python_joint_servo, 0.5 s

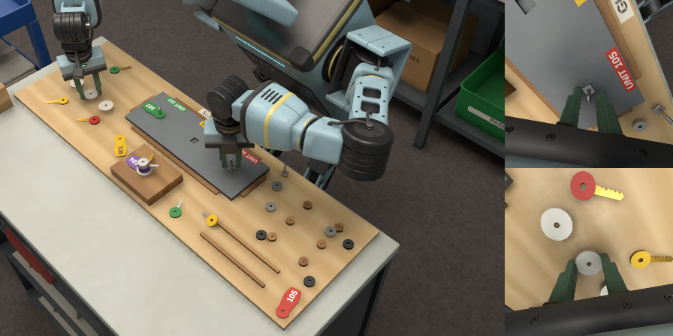R joints 127 62 -87 109 -85 96 -20, 485 -325 32, 0 1 -100, 93 -38 -1, 34. L joints 141 38 -98 123 -75 85 -52, 407 130 46, 0 0 -100, -70 71 0, 22. Torso joints 333. Base. Camera 1026 804 1097, -46 -45 -76, -70 72 0
right.servo_j([2.220, 1.083, -1.519, 1.908, -1.479, 1.676, -0.353])
right.gripper.move(0.034)
left.servo_j([2.457, 0.659, -1.706, 2.146, -1.316, 1.487, -0.907])
left.gripper.move(0.022)
torso.move(0.333)
base.move(0.000, 0.000, 0.000)

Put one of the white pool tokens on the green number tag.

right.servo_j([2.290, 1.005, -1.508, 1.982, -1.403, 1.718, -0.191])
right.gripper.move(0.025)
left.servo_j([2.523, 0.749, -1.663, 2.213, -1.232, 1.540, -0.819])
